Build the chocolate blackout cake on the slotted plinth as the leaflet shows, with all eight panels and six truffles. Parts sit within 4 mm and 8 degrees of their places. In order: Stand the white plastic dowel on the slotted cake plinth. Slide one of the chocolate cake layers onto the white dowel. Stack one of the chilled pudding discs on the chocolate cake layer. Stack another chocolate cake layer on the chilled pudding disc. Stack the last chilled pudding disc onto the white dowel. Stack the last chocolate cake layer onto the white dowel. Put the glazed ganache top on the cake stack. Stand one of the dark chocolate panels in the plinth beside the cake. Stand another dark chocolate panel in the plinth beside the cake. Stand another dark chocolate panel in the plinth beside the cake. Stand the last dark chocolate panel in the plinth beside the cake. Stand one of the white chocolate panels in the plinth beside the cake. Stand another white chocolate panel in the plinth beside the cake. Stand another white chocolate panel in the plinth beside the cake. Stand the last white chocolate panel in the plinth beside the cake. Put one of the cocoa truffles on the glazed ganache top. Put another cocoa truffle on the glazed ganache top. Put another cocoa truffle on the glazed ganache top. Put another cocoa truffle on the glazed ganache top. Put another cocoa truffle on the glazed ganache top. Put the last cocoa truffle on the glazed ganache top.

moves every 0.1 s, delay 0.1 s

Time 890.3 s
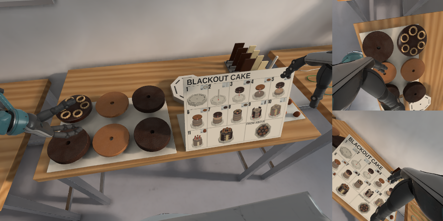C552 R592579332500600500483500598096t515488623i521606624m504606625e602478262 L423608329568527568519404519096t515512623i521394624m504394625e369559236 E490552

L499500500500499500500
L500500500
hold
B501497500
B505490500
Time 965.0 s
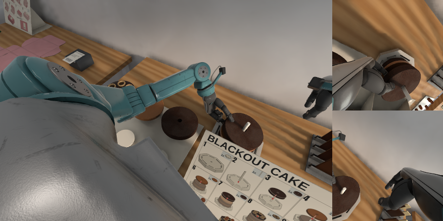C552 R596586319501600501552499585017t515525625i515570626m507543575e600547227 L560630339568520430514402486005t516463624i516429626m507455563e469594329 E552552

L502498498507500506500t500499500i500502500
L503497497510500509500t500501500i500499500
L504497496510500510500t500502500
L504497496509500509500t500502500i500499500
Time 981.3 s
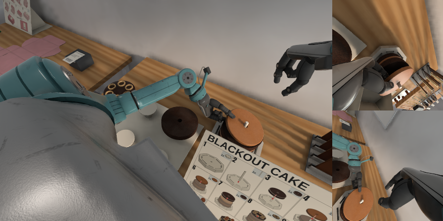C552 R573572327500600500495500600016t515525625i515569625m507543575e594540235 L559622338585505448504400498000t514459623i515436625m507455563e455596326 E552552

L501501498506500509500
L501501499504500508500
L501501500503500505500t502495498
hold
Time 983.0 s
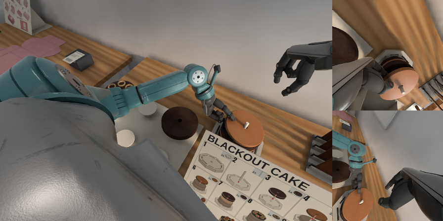C552 R573572327500600500495500600016t515525625i515569625m507543575e594540235 L559624336582529451525404486000t515459623i515435626m507455563e459593330 E552552

L504498497507500511500t500503500i500498500
L503498498505500509500t500503500i500498499
Lt500513501i500494499m500501504
L499500500t500513501m500501507
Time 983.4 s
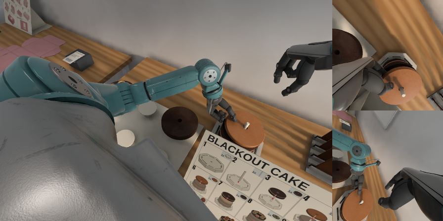C552 R573572327500600500495500600016t515525625i515569625m507543575e594540235 L560624336577544454538410478004t515462623i515430626m507455563e464591332 E552552

L496500502t500512501i500496500m500502507
L493500505m500500506
L491500506i501501500m500500505
L491499506
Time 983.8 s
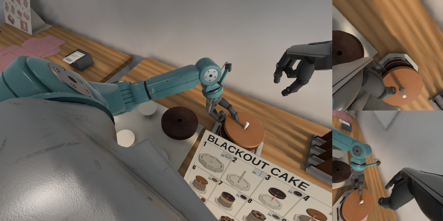C552 R573572327500600500495500600016t515525625i515569625m507543575e594540235 L558624337577545454539411478019t515475624i515423625m507457571e462591332 E552552

L491499505i501503500
L491500505
L491500505i500504500
L492500505
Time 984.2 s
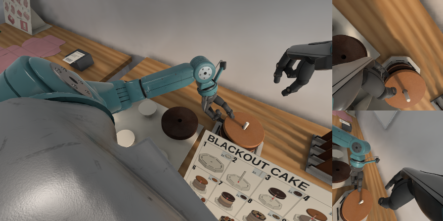C552 R573572327500600500495500600016t515525625i515569625m507543575e594540235 L555624339577545454538410478019t515475624i516425625m507457574e459590333 E552552

L494500503i499502500
Lt501501500i500503500
Li500503500
Li500502500
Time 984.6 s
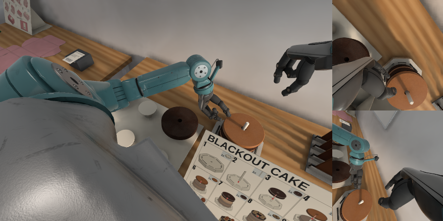C552 R573572327500600500495500600016t515525625i515569625m507543575e594540235 L553624340577545454539410478018t515476624i515430625m507457574e457590333 E552552

hold
hold
L493491505t500503500i500497500
L486482509
L478476512
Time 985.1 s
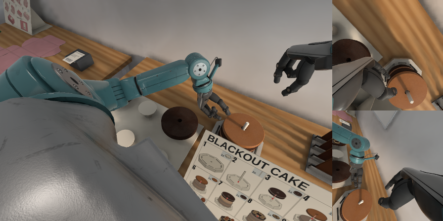C552 R573572327500600500495500600016t515525625i515569625m507543575e594540235 L550620342577545454539411478021t515478624i515428625m507457574e455588334 E552552

L472474512
L466480509499497499500
L461489504498493497500
L455496501498490495500
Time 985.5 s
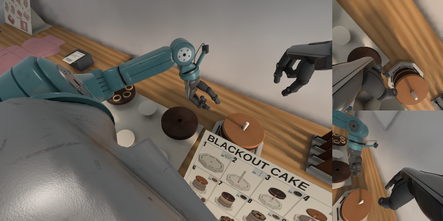C552 R573572327500600500495500600016t515525625i515569625m507543575e594540235 L536612346580543458538410481022t515479624i515427625m507457574e441582335 E552552

L451499498498489495500e442490477
L448500497497489495500e447500463
L446502497497488494500e452506451
L446507497498487494500
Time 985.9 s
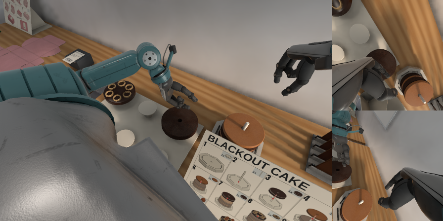C552 R573572327500600500495500600016t515525625i515569625m507543575e594540235 L512611345590533473532406491022t515479624i515427625m507457574e418581321 E552552

L447512497498487494500
L449521497498487494500
L453528497499487494500
L462531497499488495500
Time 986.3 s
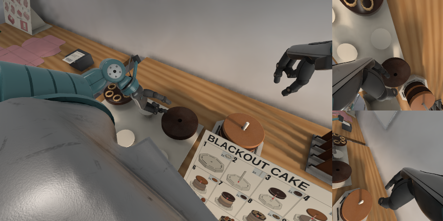C552 R573572327500600500495500600016t515525625i515569625m507543575e594540235 L494619345596525488525403497022t515479624i515427625m507457574e406584295 E552552

L472531497499490496500
L485531498500494497500
L497530499500497498500
L506527499
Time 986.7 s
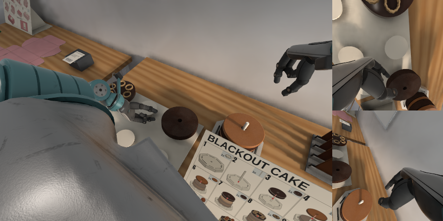C552 R573572327500600500495500600016t515525625i515569625m507543575e594540235 L486631345598520497520402500022t515479624i515427625m507457574e407587283 E552552

L510523499
L507514500
L503505500
hold
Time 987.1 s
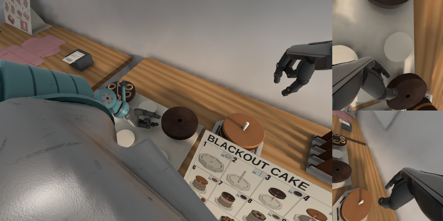C552 R573572327500600500495500600016t515525625i515569625m507543575e594540235 L489638344598520497520402500022t515479624i515427625m507457574e410590284 E552552

hold
L508502500
L515504500500499501500
L518503500
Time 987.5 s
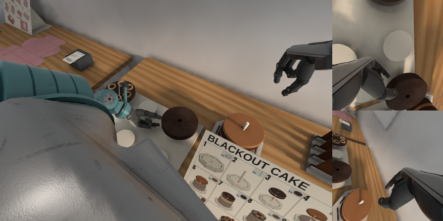C552 R573572327500600500495500600016t515525625i515569625m507543575e594540235 L492638344598521498521402500022t515479624i515427625m507457574e411592285 E552552

L517502499
L516500500
L514500500
L509500500
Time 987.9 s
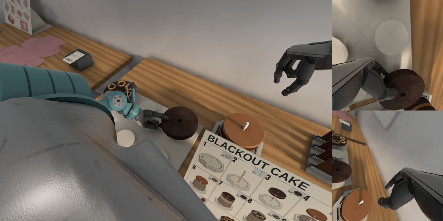C552 R573572327500600500495500600016t515525625i515569625m507543575e594540235 L499639344598521498521402500022t515479624i515427625m507457574e414594287 E552552

hold
hold
hold
L500499500500500498500t500495500i500505500
L500499500500500496500
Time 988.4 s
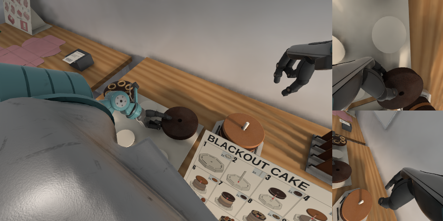C552 R573572327500600500495500600016t515525625i515569625m507543575e594540235 L500639344598520498520402500021t515479624i515428625m507457574e415594287 E552552

L499499500500500496500i500505500
L499499500500500496500t500496500i500501500
L499499500500500496500
L499499500500500496500t500497500
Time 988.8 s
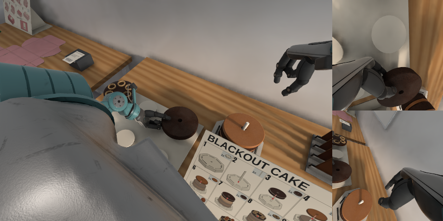C552 R573572327500600500495500600016t515525625i515569625m507543575e594540235 L500638344599514498514401500015t515473624i515430626m507457574e415595285 E552552

Lt500497500
Lt500497500
Lt500497500
Lt500497500
Lt500502500
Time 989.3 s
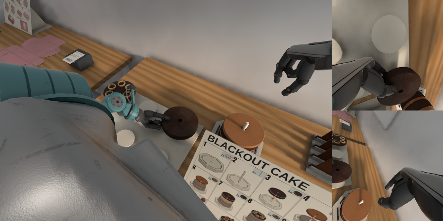C552 R573572327500600500495500600016t515525625i515569625m507543575e594540235 L499638344599512498512401500012t516470624i515429626m507457574e415595285 E552552

Lt500498499i501507498
Lt500494498i501511498m500500497
Lt500490497i501512497
Lm500500497
